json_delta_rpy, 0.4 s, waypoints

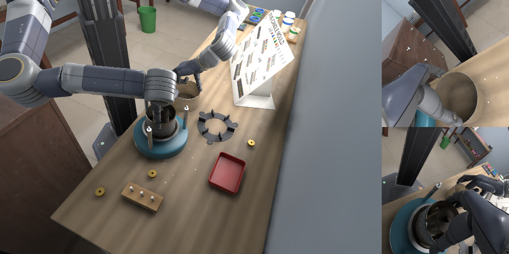R 426 -6 139, 0 0 -100, -84 54 0, 96, tips 15 -12 123, 21 103 125, 4 104 125, -12 105 122, -28 102 103. L 308 178 102, -1 0 -100, 79 61 -1, 96, tips 17 12 123, 23 -106 124, 7 -107 125, -10 -40 66, -21 -39 60. Base. Camera 847 -221 649, -48 41 -77, 55 83 10

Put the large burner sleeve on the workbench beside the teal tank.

{"right": {"position": {"x": 0.1, "y": -0.1, "z": 0.0}, "grip": 0.80, "thumb": {"thumb_x": 0.6, "thumb_y": 23.6, "thumb_z": 4.1}, "index": {"index_x": 0.1, "index_y": -5.0, "index_z": 1.2}, "middle": {"middle_x": -0.1, "middle_y": -6.7, "middle_z": 0.2}, "ring": {"ring_x": 0.0, "ring_y": -4.4, "ring_z": -0.4}, "little": {"little_x": 0.6, "little_y": -3.4, "little_z": 1.7}}, "left": {"thumb": {"thumb_x": 0.7, "thumb_y": 0.0, "thumb_z": -0.2}, "index": {"index_x": 0.1, "index_y": 0.1, "index_z": 0.0}, "middle": {"middle_x": 0.1, "middle_y": 0.1, "middle_z": 0.1}, "ring": {"ring_x": 0.0, "ring_y": -0.1, "ring_z": -0.6}, "little": {"little_x": 0.7, "little_y": 0.0, "little_z": -0.4}}, "base": {"forward": -0.2, "left": 0.0, "turn_left": 0.0}}
